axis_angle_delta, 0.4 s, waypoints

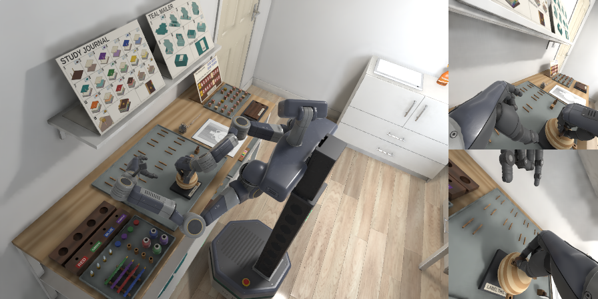R 394 280 149, 8 -17 -98, 100 6 7, 0, tips 15 41 124, 16 52 125, 6 44 68, -10 41 61, -21 40 55. L 475 409 246, -17 -76 -63, -93 33 -14, 59, tips 15 3 124, 15 -97 126, 6 -44 74, -10 -41 66, -21 -40 59. Base. Camera -193 1053 1321, 33 -63 -70, -80 -58 15

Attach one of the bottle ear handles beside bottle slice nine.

right position: 0.0 -0.1 -0.4; gripper: 0.0; thumb: 0.0 0.5 -0.1; index: 0.1 -0.5 -0.2; middle: 0.0 0.0 0.1; ring: 0.0 0.0 0.0; little: 0.0 0.0 0.0
left position: 0.0 0.0 0.0; gripper: 5.9; thumb: 0.0 0.1 0.0; middle: 0.0 0.0 0.0; ring: 0.0 0.0 0.0; little: 0.0 0.0 0.0
base: 0.0 0.0 0.0
